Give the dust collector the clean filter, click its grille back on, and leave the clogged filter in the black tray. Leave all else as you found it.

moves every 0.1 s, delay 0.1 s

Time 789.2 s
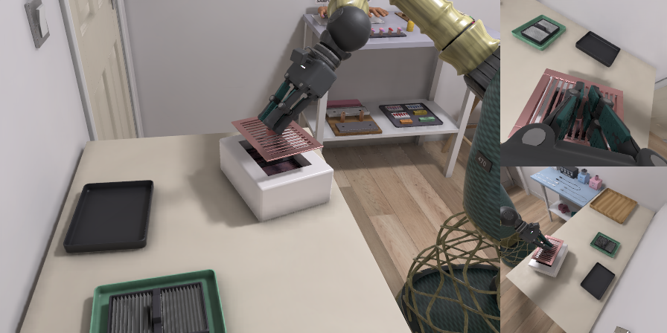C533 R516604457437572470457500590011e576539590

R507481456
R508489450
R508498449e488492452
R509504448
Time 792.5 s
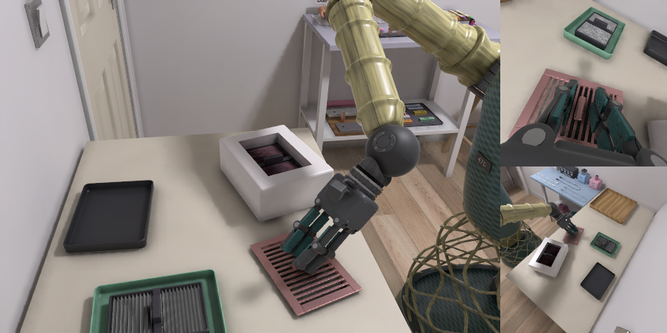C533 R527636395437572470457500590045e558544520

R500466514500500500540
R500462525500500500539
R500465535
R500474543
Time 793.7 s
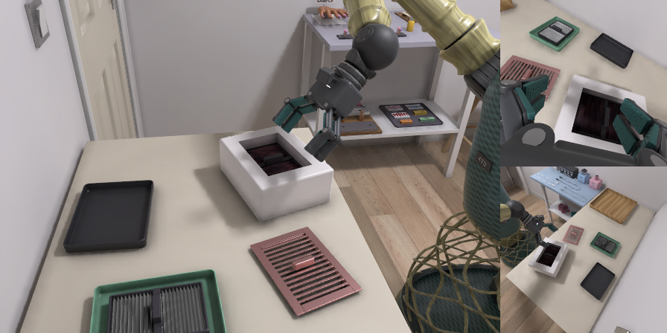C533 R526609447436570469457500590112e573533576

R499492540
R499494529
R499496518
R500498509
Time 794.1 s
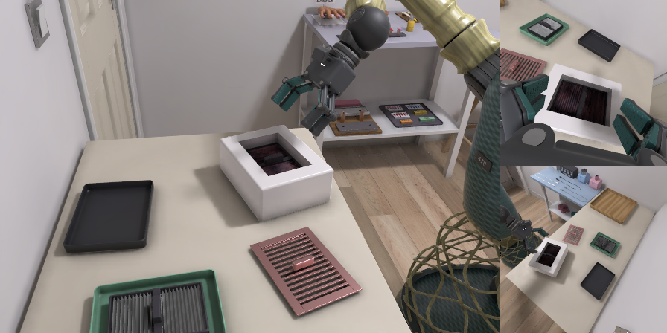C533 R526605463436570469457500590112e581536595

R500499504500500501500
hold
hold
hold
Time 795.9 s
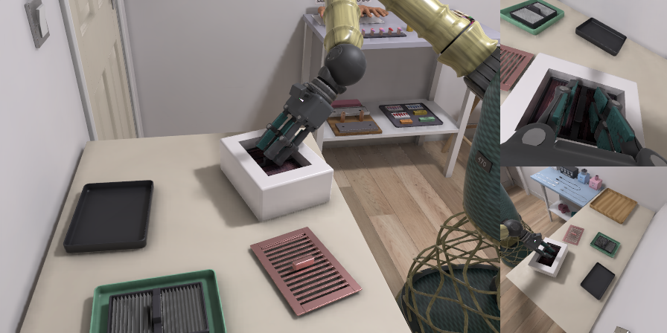C533 R516624460435570470458500591032e571545590

R500500500500500500468
hold
hold
hold
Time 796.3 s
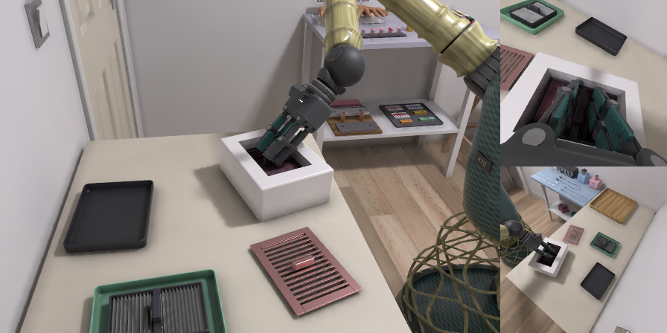C533 R516624460435570470458500591018e571545590

hold
hold
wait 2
R500492500
R500482499
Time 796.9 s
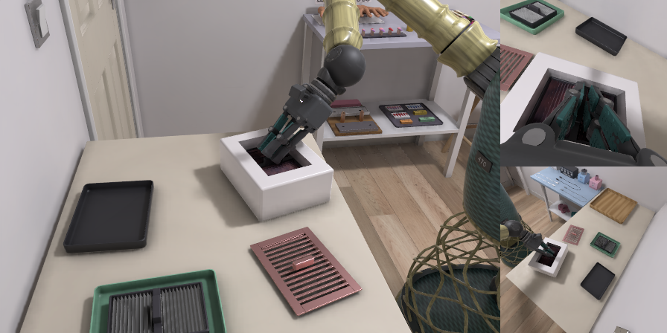C533 R516624460435570470458500591011e571545590

R499469499
R494461497500502500500
R480464491500504500500
R464474485500506501500
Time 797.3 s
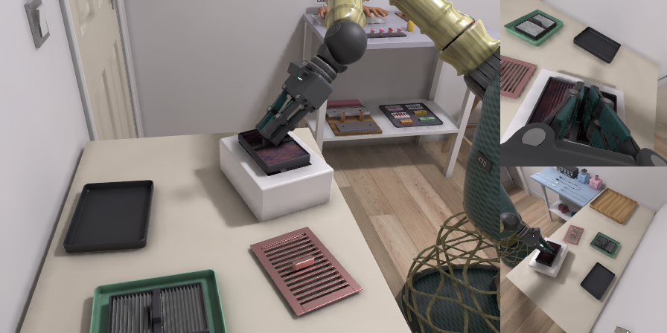C533 R514610459435570471459500591011e575539590

R455488481500506501500
R453497480500506501500
R452503481500506501500e479508466
R452507480500506501500
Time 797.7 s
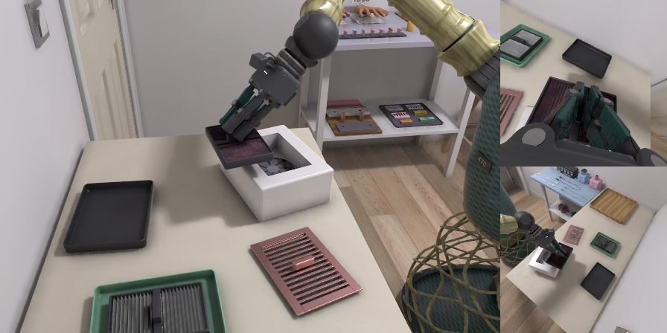C533 R494605451433571477468500595011e570537577

R452508480499506501500
R453507480500506501500
R453507481500505501500
R452508481500505501500
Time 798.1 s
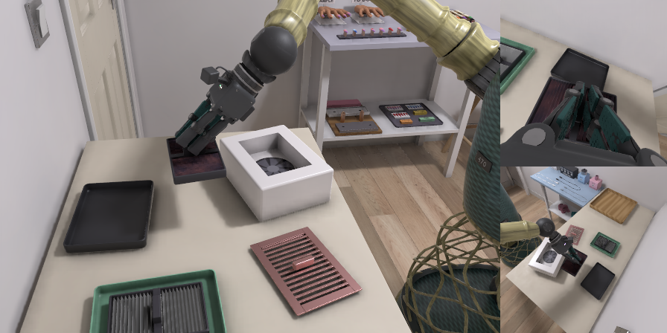C533 R473609442431571484477500597011e561542561

R453511481500506501500
R455513481500506501500
R462515483499505501500
R471516488499504501500
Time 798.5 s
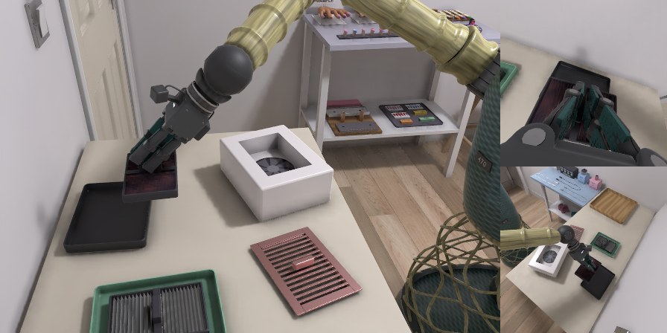C533 R452614434430571490485500599011e554549543

R482513493500503502500
R490509496
R496505498
R498502500
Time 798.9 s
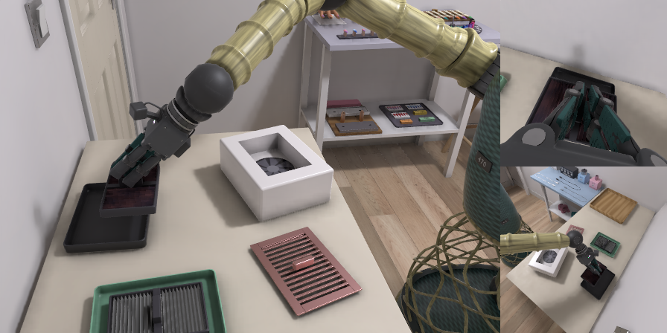C533 R445619431429570492489500599011e550555535

hold
hold
R494504500
R486509500
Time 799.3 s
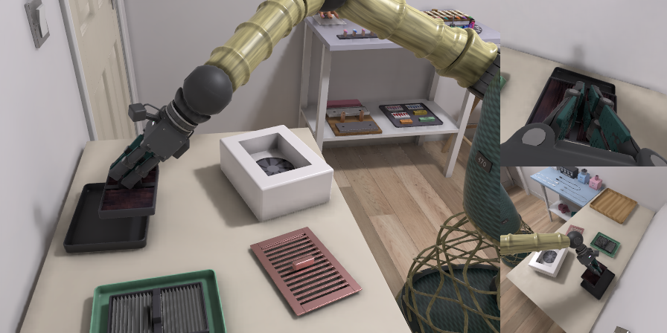C533 R444619431429570492489500599011e550556534

R478516499500501500500
R476520499
R482521499
R490520500
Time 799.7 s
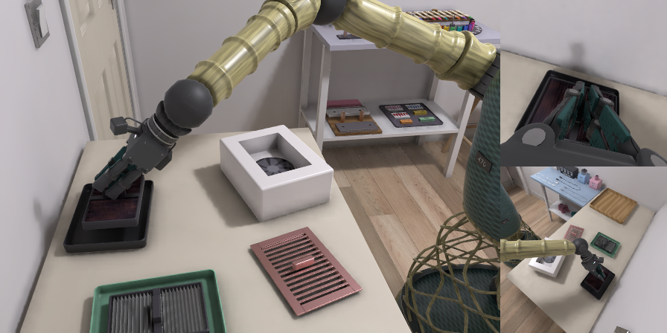C533 R435627431429570493490500599011e547563530

R497516500
R499511500
R500506500
hold
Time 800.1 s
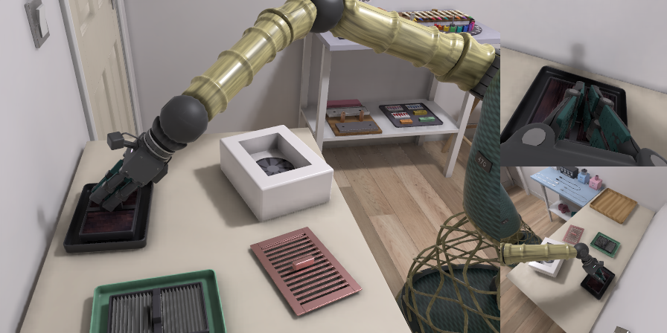C533 R433634431429570493490500599011e545567528

R501501500
hold
hold
hold
R500500499500500500510
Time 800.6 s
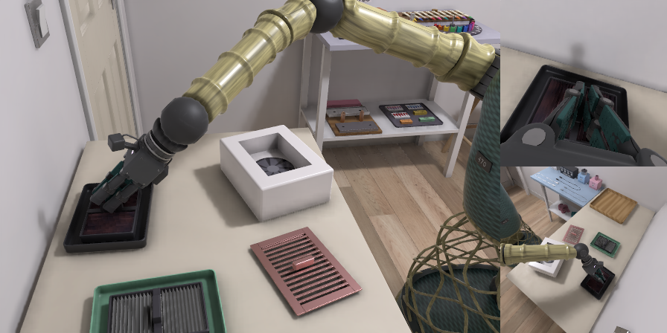C533 R433634431429570493490500599011e545567529

hold
hold
hold
R500495500500500500540
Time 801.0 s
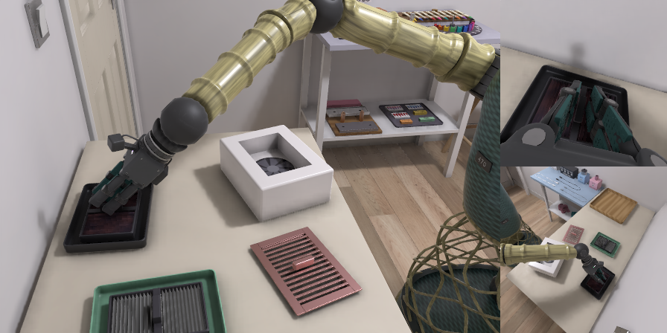C533 R433634431429570493490500599021e545568528

R500487500500500500540
R502480498500497500540
R505477493500491500540
R507480489500486500539
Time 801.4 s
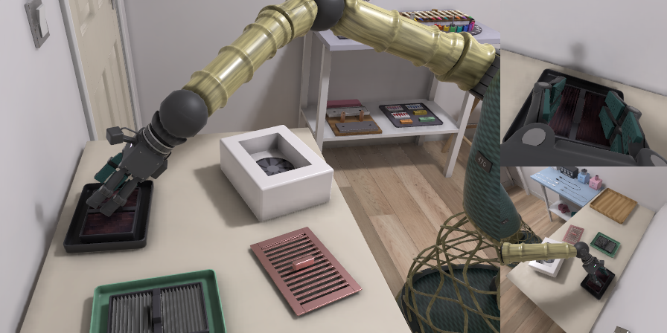C533 R434629430429570491488500599073e546566529

R509487485500483499500
R511492481500482499500
R511495480500481500500
R512496480499481500500
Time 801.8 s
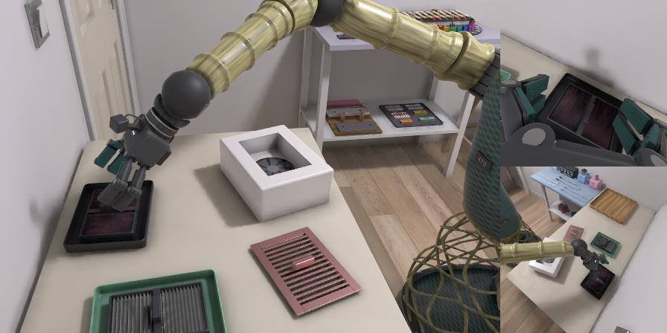C533 R437623424433570475464499593112e546565534

R513497479499481500500
R513499478500481500500
R513499478500482500500
R513499478499482500500
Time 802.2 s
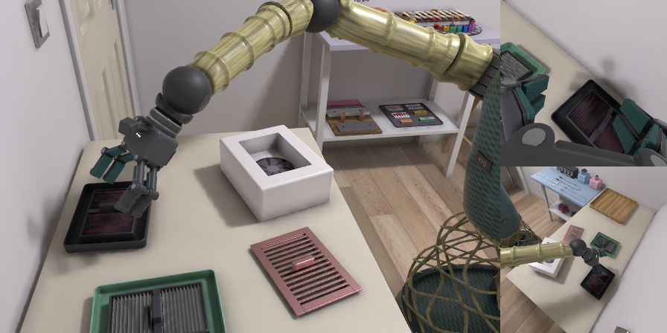C533 R443622415443570457439499579112e544571538

R514499478499481500500
R514499478500481500500
R514499478500481500500
R514499478500481499500
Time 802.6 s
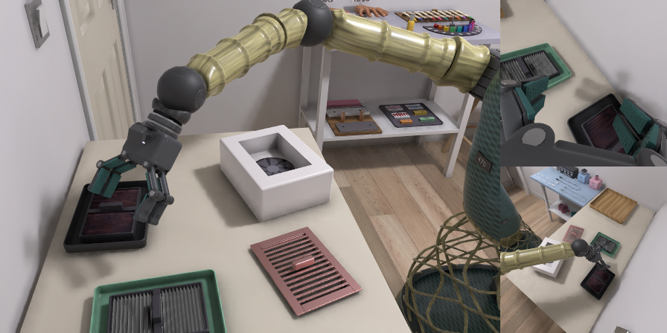C533 R449621405458570443419499559112e541579537

R513499478499482499500
R514499478499482500500
R514499478500481500500
R513499478500481500500
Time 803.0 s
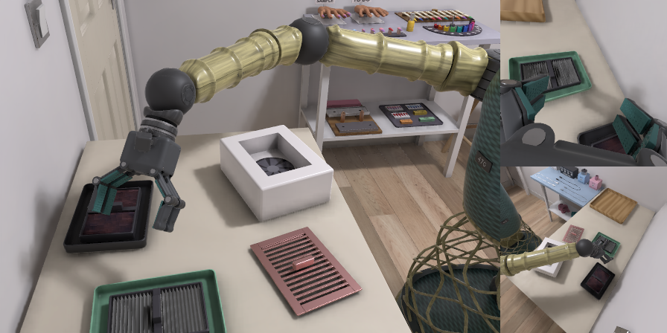C533 R455621395476570433406500534112e539589531

R514499478500482500500
R514499478500482500500
R514498479499482500500
R513500480500483500500
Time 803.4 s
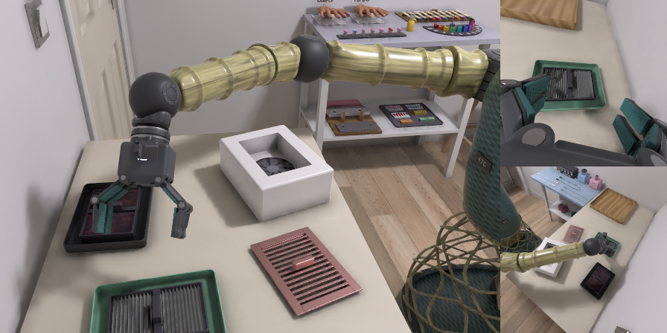C533 R461620386496570429400500506112e539596518

R511499483500485501500
R509498486500488500500
R505499492500493500500
R503500495500497500500
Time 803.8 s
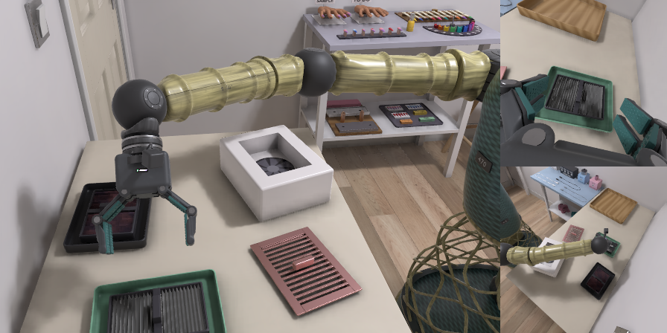C533 R466620378513570430402500482112e541599504

R501500498500499500500
hold
hold
hold
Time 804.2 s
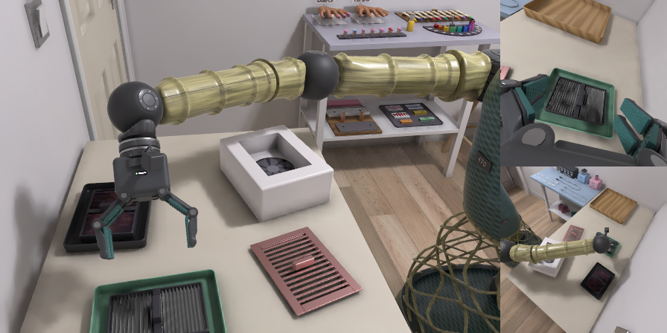C533 R467620377515570430402500479112e542599501

R501505495500500500460
R502511490500500500460
R503518484500500500460
R503522482500500500460
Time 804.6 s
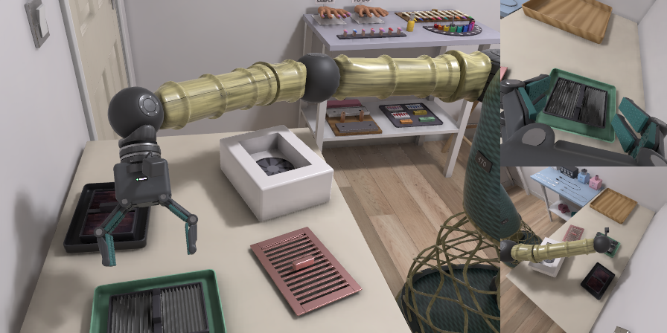C533 R467622375515570430402500479101e542600499

R503522483500501500460
R502519488500501500472
R502513494
R501508496
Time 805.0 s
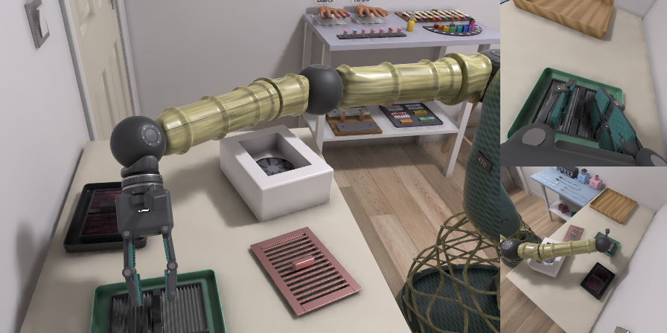C533 R468632368515570430402501480032e544605493

R500505498
hold
R500501500
R500500500500500501468
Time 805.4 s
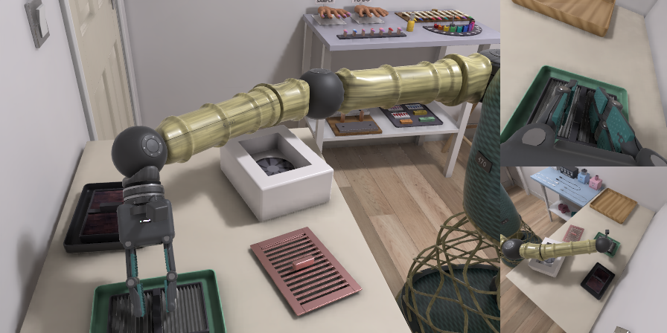C533 R468635367515570430402500480032e544606492

hold
hold
hold
hold
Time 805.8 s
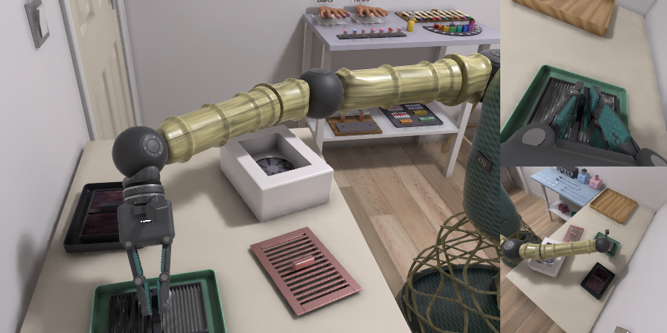C533 R468635367514570430402500480011e544606492

hold
R501492500
R502482501500501500500
R505470508500506500500
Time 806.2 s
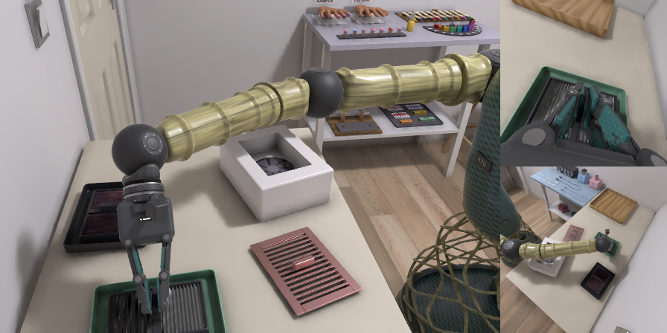C533 R469633367514570430402500480011e544606492

R510463517500511500500
R515465527500513500500
R519472533500515499500
R523480538500516499500
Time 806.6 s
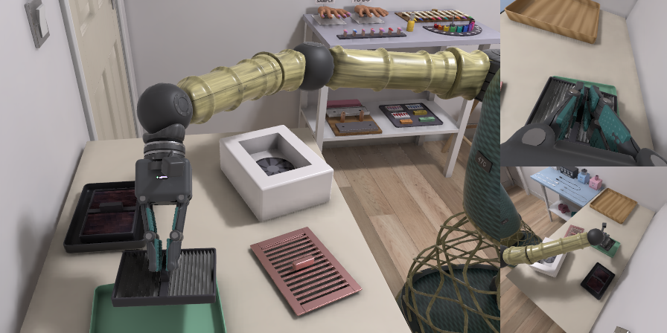C533 R473618375502570429400499497011e540597510

R526485542500516499500
R527488544500515499500
R527491544500515499500
R527492545500515500500
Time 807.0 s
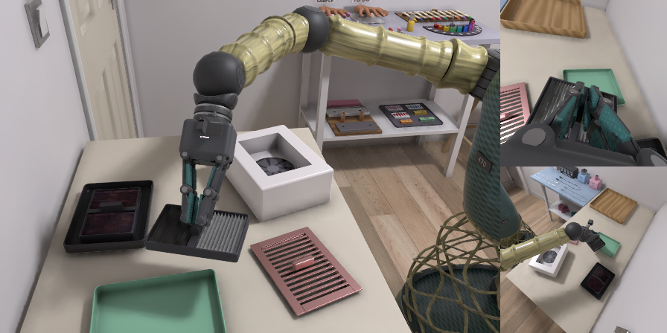C533 R485612393484570430402500522011e541583540

R528492545501515500500
R528492545501516499500
R527493544501516499500
R526492545501515499500
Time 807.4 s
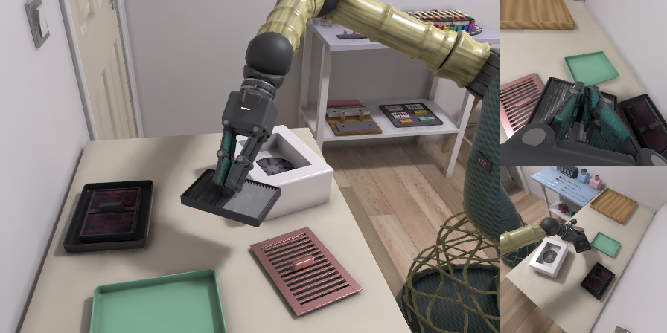C533 R497608413468569436411500545011e549567563

R526492545501515499500
R527492545501516500500
R527492544501516500500
R527493545501516499500
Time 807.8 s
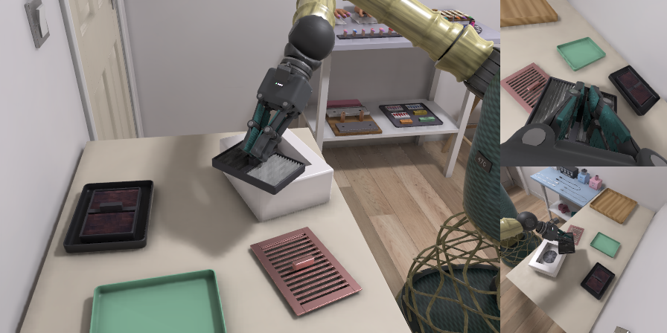C533 R509605433454569445423500564011e560554579

R527494545501516499500
R527496545501517500500
R526499544501517500500
R523505538501516500500
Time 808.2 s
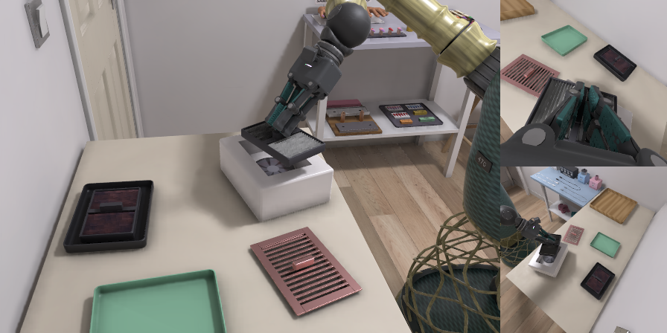C533 R521602453442569458441500581011e572546593

R518510531501514499500
R512510521501509499500
R506508512501505500500
R503505505500503500500
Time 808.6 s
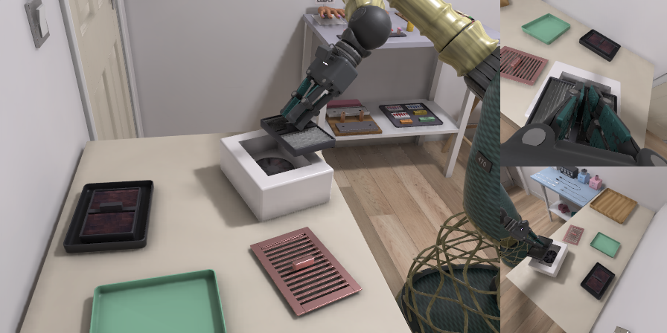C533 R528606465436570468456500590011e579544600

R502503501500502500500
hold
R500500500
hold
hold
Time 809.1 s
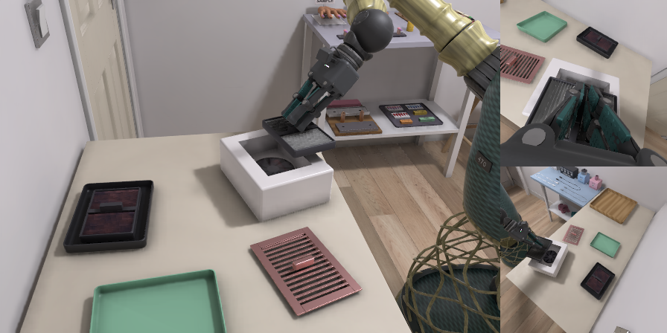C533 R528607466435570470458500591011e579544600

hold
R493501497
R486503493e491505493
R478506490
R474507489
